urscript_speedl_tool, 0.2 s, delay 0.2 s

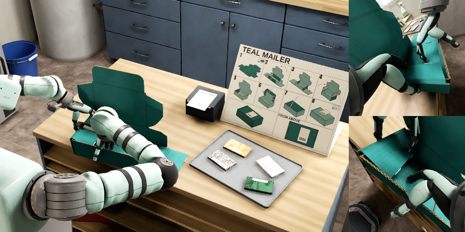R -278 1146 1247, -32 92 -22, 32 33 89, 81, tips 13 -12 102, 18 91 103, 3 88 104. L -338 1112 1347, 11 96 -26, -98 6 -21, 60, tips 13 -4 105, 18 -74 105, 3 -79 105. Base. Camera 1178, -1 62 79, 100 2 0

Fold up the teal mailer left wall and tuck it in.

speedl(in_tool([-0.001, 0.002, 0.000, 0.00, 0.00, 0.00]), a=5) # right
rq_move(0) # right
set_thumb([0.000, 0.000, 0.000]) # right
set_index([0.000, 0.000, 0.000]) # right
set_middle([0.000, 0.001, -0.006]) # right
speedl(in_tool([-0.001, -0.005, 0.023, -0.08, -0.09, -0.14]), a=5) # left
rq_move(153) # left
set_thumb([0.003, -0.112, -0.010]) # left
set_index([0.000, 0.075, -0.005]) # left
set_middle([0.000, 0.015, -0.006]) # left
set_base([0.000, 0.000, 0.00])
